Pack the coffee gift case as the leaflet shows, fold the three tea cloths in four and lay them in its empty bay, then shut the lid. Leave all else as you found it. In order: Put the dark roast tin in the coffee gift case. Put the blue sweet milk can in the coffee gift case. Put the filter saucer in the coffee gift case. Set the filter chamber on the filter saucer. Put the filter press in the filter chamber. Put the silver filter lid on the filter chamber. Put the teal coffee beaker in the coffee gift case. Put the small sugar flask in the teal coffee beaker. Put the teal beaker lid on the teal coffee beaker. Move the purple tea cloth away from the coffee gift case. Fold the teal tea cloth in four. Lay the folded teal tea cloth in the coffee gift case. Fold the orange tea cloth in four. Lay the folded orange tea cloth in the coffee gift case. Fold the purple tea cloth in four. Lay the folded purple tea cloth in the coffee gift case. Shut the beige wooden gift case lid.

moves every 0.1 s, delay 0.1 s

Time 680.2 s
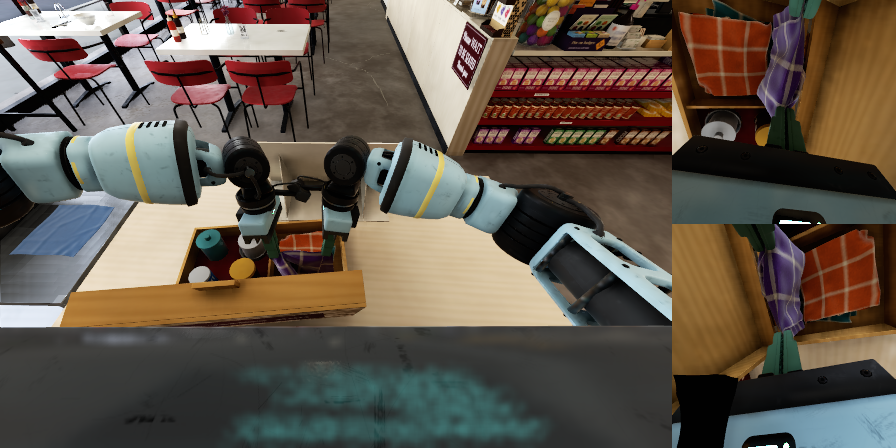C551 R497619325481595476493523597002e578572307 L469619323507597477496478403001e399544302 E500552

R499511509505500500500 L499511509504500500500
R499509512505500500500 L499508512505500500500
R499506514505500500500 L499506515506500500500
R499505515505500500500 L499505515506500500500
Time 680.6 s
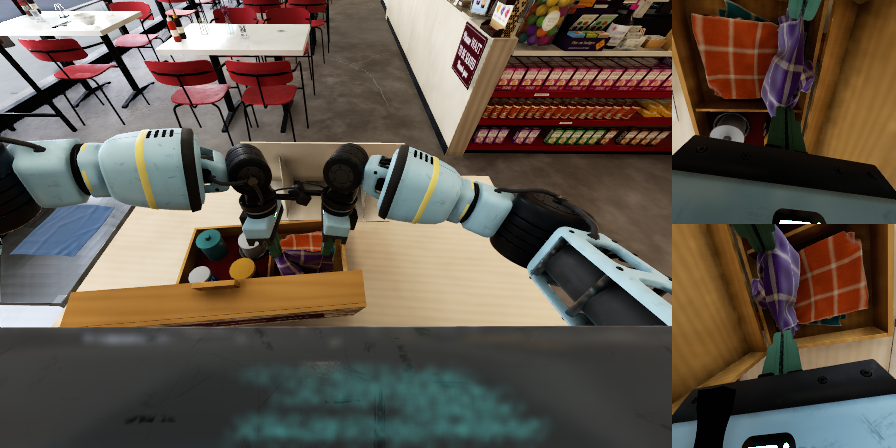C551 R497623329481597483493516599002e578573307 L468623328507599484496485401001e399546302 E500552

R499504516506501500500 L498505515505500500500
R499503516505501500500 L498504516505500500500
R499503514504500500500 L499503514504500500500
R499503511504499500500e497495502 L499502511504500500500
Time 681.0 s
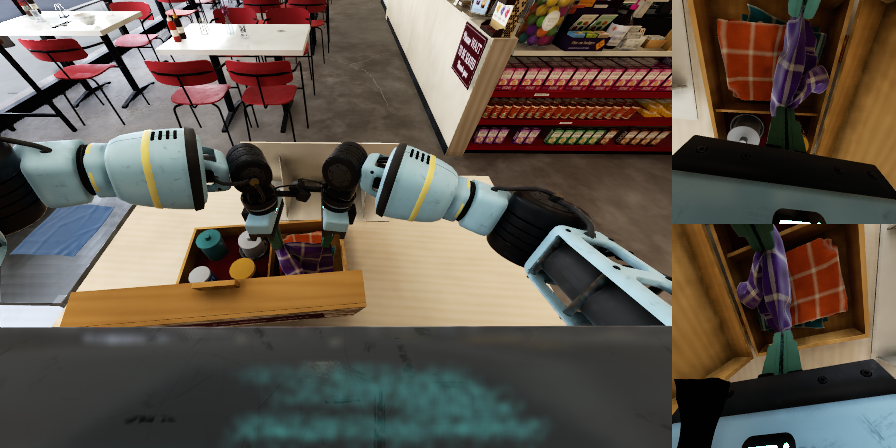C551 R496624336481598490493509599002e576572308 L468624334507599491496492400001e400547303 E500552

R499502508503500499500 L499502508
R499501506502500500500 L499501506502500500500
R500501503501500500500 L500501503
hold
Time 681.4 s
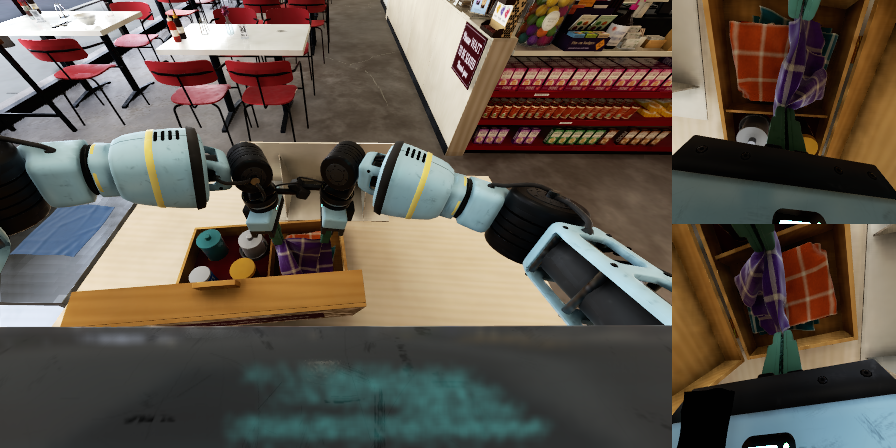C551 R496625339481598494493505600002e575571308 L467625337507600494496495400001e400547303 E500552

hold
R500500500
L500500501
R500501502 L499501502
R500503504501500500500 L499502504501500500500
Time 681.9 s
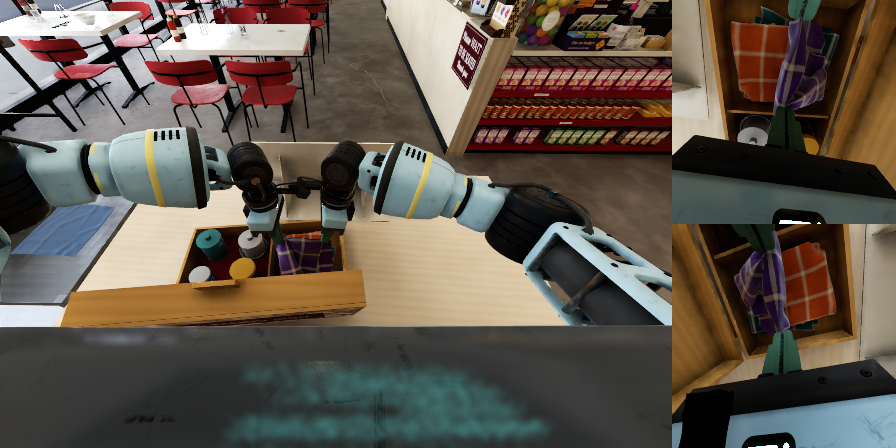C551 R496625339481598494493505600002e575571308 L467625337507600495496495400001e401547303 E500552

R499504506503500500500 L499504506503499500500
R499505508503500500500 L499505508503499500500e502499502
R499506510503500500500 L499506510503500500500
R500508512504500500500 L499507513504500500500
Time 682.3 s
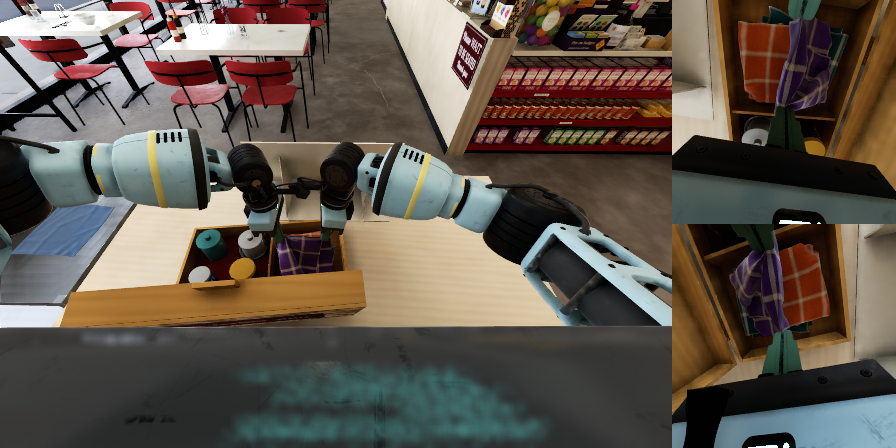C551 R495628343481598498493500600002e574571308 L467627341507600499496500400001e401547303 E500552

R499508513505500500500 L499508513505500500500
R499508512505500500500 L499508512505500500500
R499508512504501500500 L499508512504500500500
R499509512504500500500 L499508512504500500500
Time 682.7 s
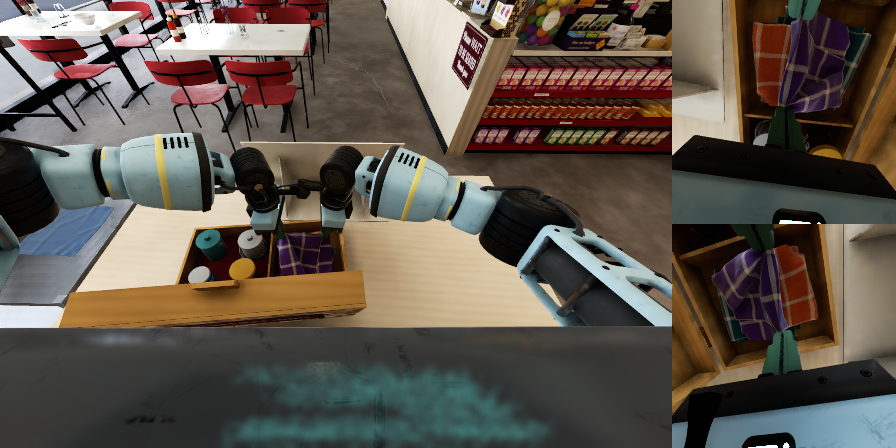C551 R495631348481598504494495600002e573572308 L467631346507600505496505400001e402549304 E500552

R499510511504500500500 L499509511504500500500
R499510511504500500500 L499510510504500500500
R500510510504500500500 L499510510504500500500
R499510510504500500500 L499510510504500500500
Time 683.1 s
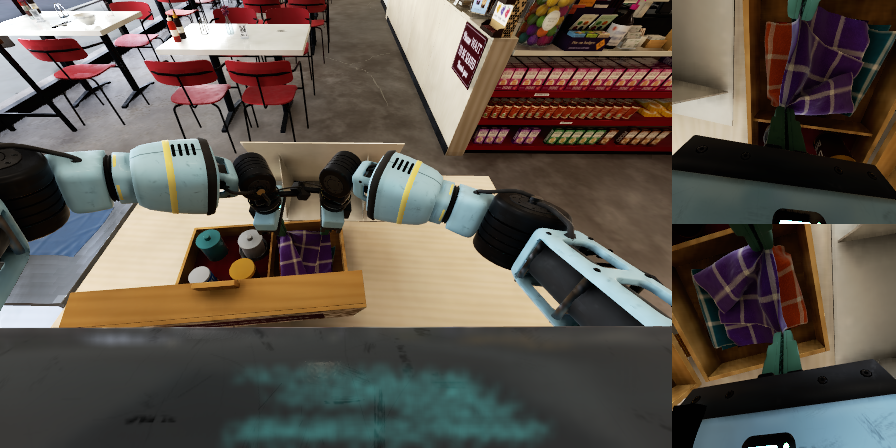C551 R495635353481598510493489599002e571574307 L466635351507599511496511401001e404551304 E500552

R499511510504500500500 L499511510504500500500
R499511509504500500500 L499512509504500500500
R500512508504500500500 L500512508504500500500
R500512507504500500500 L499511507504500501500
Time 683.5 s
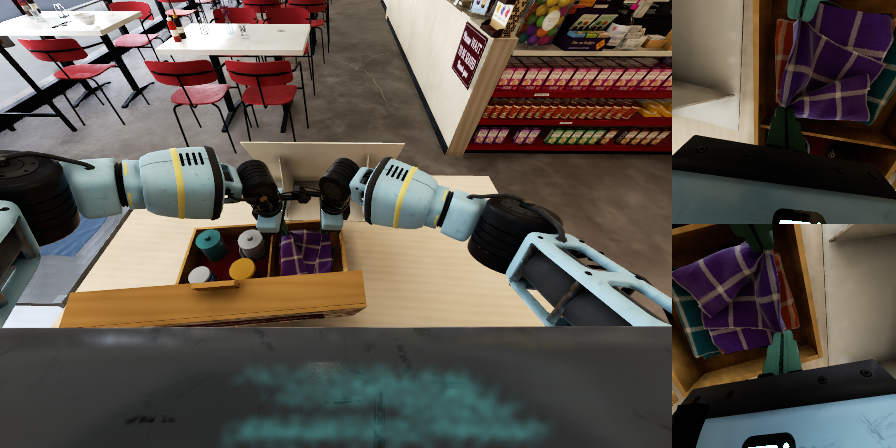C551 R494640357481597515493483598002e569576307 L466640355507598517496517402001e405554304 E500552

R500511506 L499511506503500500500
R500509504502500500500 L500510504502500500500
R500508503502500500500 L500507503
R500506502 L500505502501500500500
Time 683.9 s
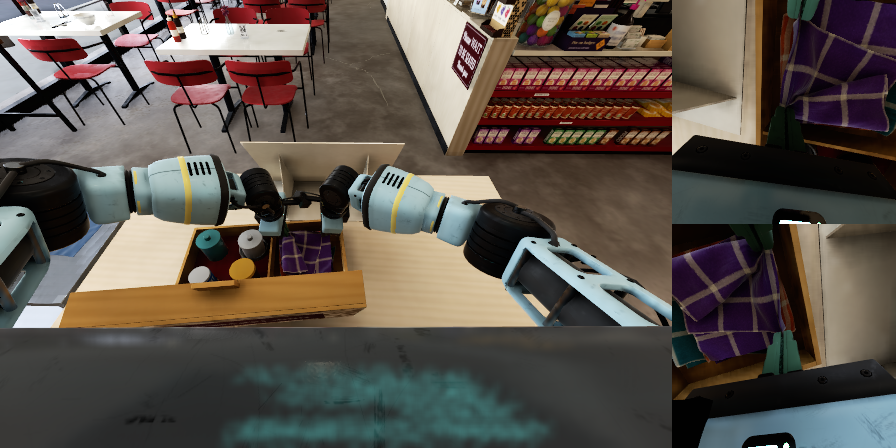C551 R494645359481596519493480598002e568578306 L466644357507598520496520402001e406557305 E500552

L500503501
R500501500
hold
hold
R500501500501501500500 L500501500
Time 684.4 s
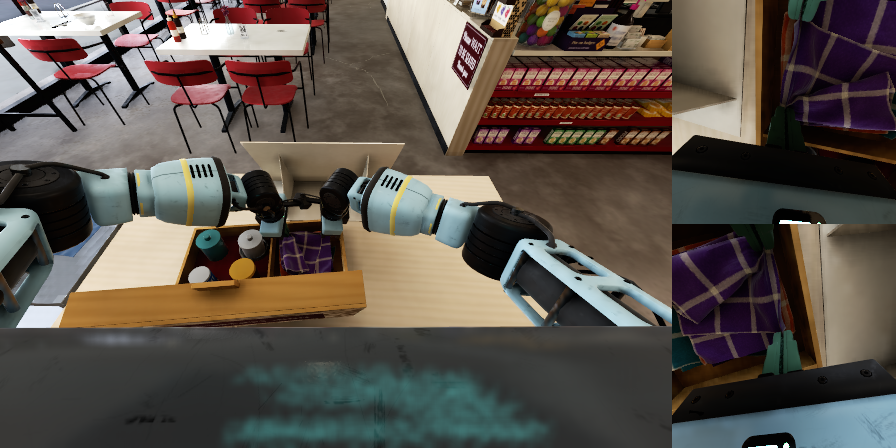C551 R494645359481596519493480598002e567578306 L466645357507598520496521402001e407557305 E500552

R500502501
R500502501 L500502500
R500502500 L500503501
R500502500
